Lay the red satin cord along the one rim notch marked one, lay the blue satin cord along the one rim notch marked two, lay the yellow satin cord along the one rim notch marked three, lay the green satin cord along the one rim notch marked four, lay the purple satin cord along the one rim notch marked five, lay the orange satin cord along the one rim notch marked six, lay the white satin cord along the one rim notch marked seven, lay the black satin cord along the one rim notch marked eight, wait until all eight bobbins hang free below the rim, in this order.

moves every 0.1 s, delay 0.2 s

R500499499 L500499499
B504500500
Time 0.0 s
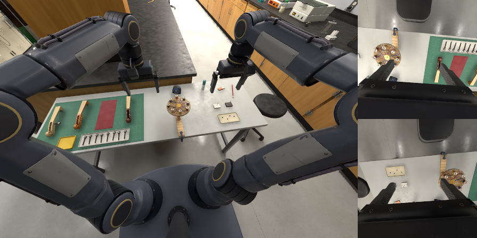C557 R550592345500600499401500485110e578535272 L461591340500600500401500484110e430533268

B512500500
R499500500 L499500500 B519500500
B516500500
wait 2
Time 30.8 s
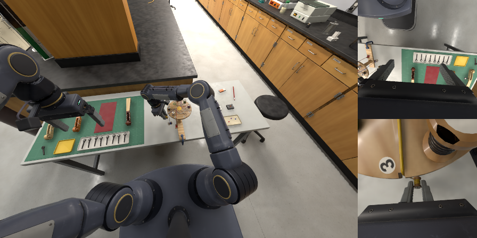C557 R476672363533594492477500403021e523588335 L416591298500600500401500484110e416536220

hold
hold
hold
hold
R496485500
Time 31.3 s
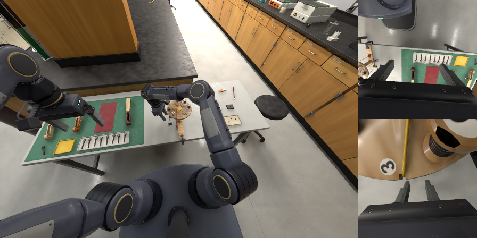C557 R477672363533594492477500403036e523588335 L416591298500600500401500484110e416536220

R492470501500500502500
R491455501502501509500e515476496
R495448501505503515500e533468496
R498444501507513519500
R498442500508523520500
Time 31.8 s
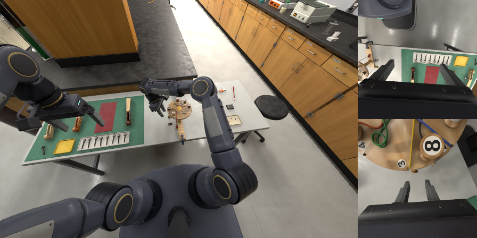C557 R474659364526596494476500403036e525583334 L417591298500600500401500484110e416536219

R502446500506531514500
R507449500503535509500
R519459502501538504500
R532471505500538501500e524481486
R543487507500538500500e528486488
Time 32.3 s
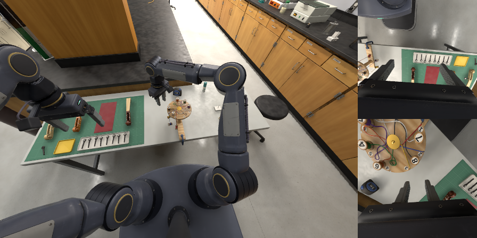C557 R474634364501600500439501421036e542565327 L416591298500600500401500484110e416536220

R549499508499538500500e531489488
R552506509499536500500e531490487
R551507509500533500500e529491487
R546506507500527500500
R534504505500517500500
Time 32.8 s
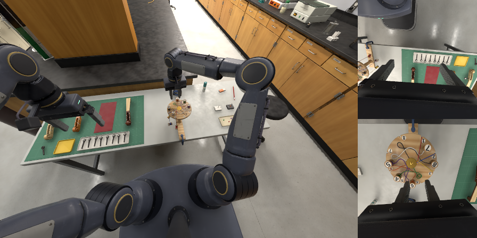C557 R497628368500600500402500482036e556556320 L416590298500600500401500484110e416536220

R520502503500508500500
hold
R501499499
hold
hold
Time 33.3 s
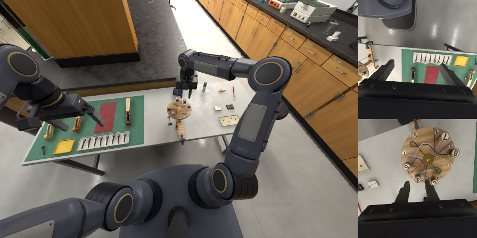C557 R509630371500600500400500503036e563554316 L416590298500600500401500484110e415536220

hold
R500511499
R500521500500501500500
R500523500
R500515500
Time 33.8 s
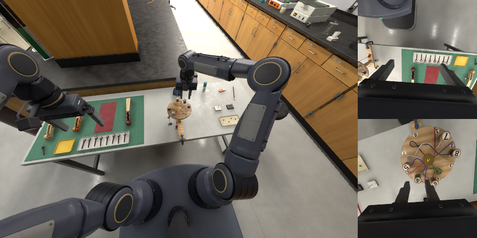C557 R509631371500600500400500503036e563554317 L416590298500600500401500484110e415536220

R500507499
hold
hold
R501500499500500500479
hold
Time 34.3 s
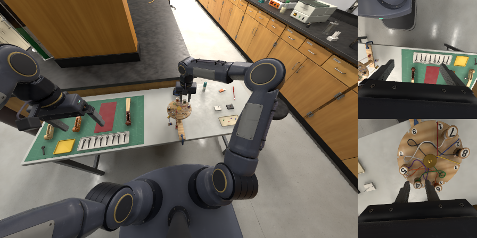C557 R509639371500600500400500504036e563556319 L416590298500600500401500484110e415536220

hold
R500499499
hold
hold
hold
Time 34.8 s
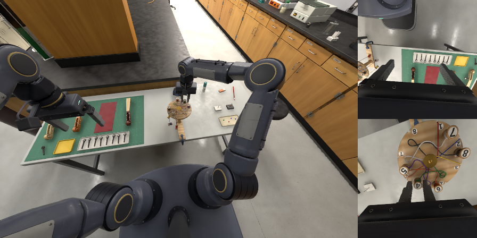C557 R509639371500600500400500504019e563556319 L416590298500600500401500484110e415536220

hold
R500497499500500500495
R500487499
R500475499501499500500
R495464500502496501500
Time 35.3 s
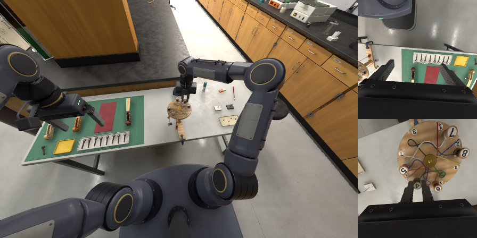C557 R509638371500600500400500504019e563556319 L416590298500600500401500484110e415536220

R487460501502493501500e496494495
R474465504503490501500e488499503
R463476509504488502500e479505510
R457490519505486502500e471512517
R460500528506486502500e469519521
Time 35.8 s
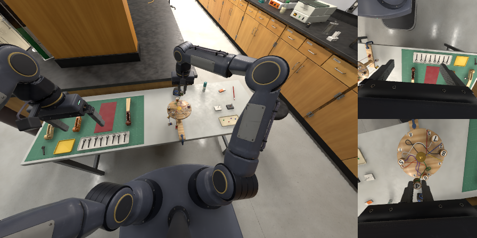C557 R503623372498600503400499495019e561553317 L416590298500600500401500484110e415536220

R465508535506486502500
R470514538506487502500
R476519538506489502500
R481522536505490501500
R487520529504493501500
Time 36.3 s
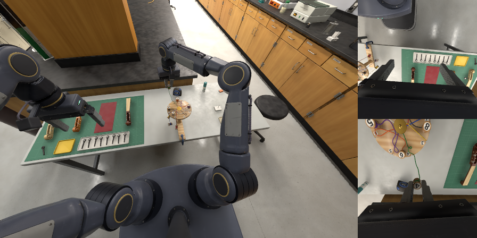C557 R483624388493599511405497469019e545563326 L416591298500600500401500484110e416536220

R491516521503496500500
R497509512502498500500
hold
hold
hold
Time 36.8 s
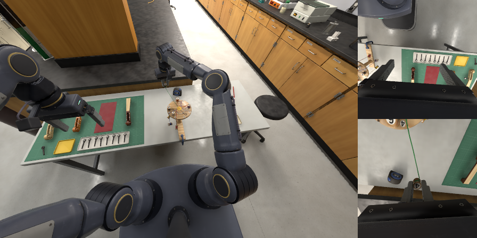C558 R477632400492599515408498460019e534574332 L416591298500600500401500484110e416536219

R499512501499500500500
R498526503497500499500
R499539503495500497500
R501543500493500496500
R504544494492500495500
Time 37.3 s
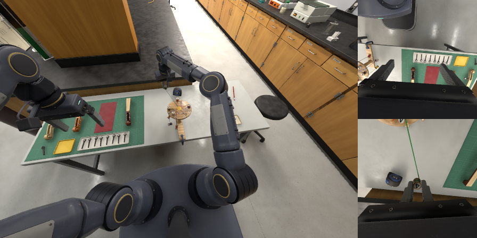C557 R477639401493599512408498460019e533577334 L416591298500600500401500484110e416536219

R507544488490500494500
R512542482488500492500
R515538477487500491500e492529505
R518533471486500491500
R521527467486500491500
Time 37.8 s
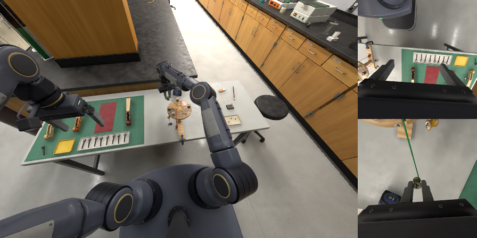C557 R480661395504600494408501460019e525592337 L416591298500600500401500484110e416536219

R521519467487500492500
R519511471488500493517
R511504482
R505501492
hold
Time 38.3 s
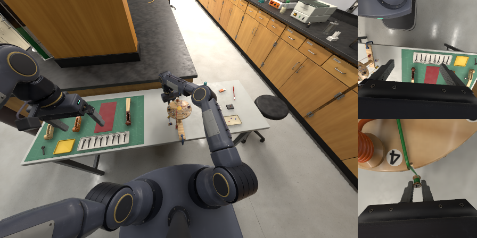C557 R488671382516595473409504459019e528598339 L416590298500600500401500484110e416536219

hold
hold
hold
R499486502
R497472506501500501500
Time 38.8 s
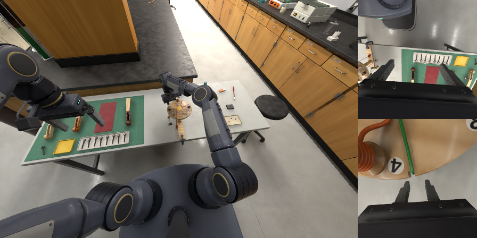C557 R489672380518594471409505459036e528598339 L416590298500600500401500484110e416536219

R496458507506501504500
R497451505512502507500
R499445503517510508500e538448489
R500444501519519508500
R501444500516528506500
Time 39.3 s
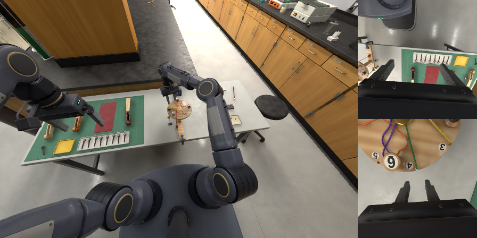C558 R488654383511598482408503462036e532587337 L416590298500600500401500484110e416536219

R504446496510533504500
R513456488504535502500
R524468479501536501500
R534485472500536501500e533471476
R539497469500536500500e536474474
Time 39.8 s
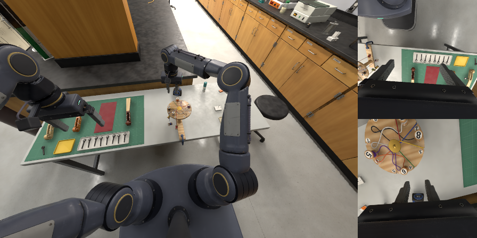C557 R491629380500600500401500514036e546564327 L416590298500600500401500484110e416536219

R540505467499533500500
R540506467499530500500
R533506471499522500500
R526504478500515500500
R514502487500507500500
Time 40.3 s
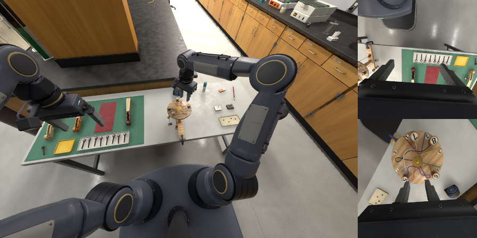C557 R510629365500600500425500566036e562550313 L416590298500600500401500484110e415536220

R506500495
R501500499
hold
R500500499500500500500
hold
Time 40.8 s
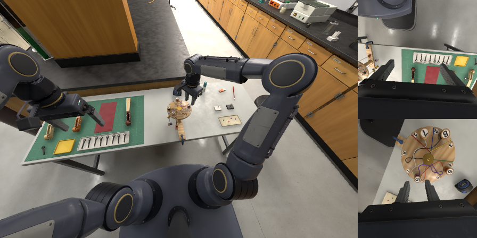C557 R515630361500600500432500573036e566546307 L416590298500600500401500484110e415536220

hold
R500510500
R500521501
R500523500
R500516500
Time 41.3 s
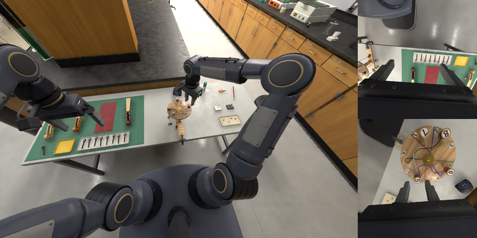C557 R515633361500600500432500573036e566547307 L416590298500600500401500484110e415536220

R500507499
hold
hold
R501499499500500500479
hold
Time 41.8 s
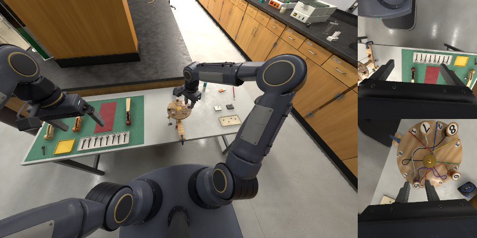C557 R515639361500600500432500573036e565549310 L416590298500600500401500484110e415536220

hold
hold
hold
hold
R500493499500500500495
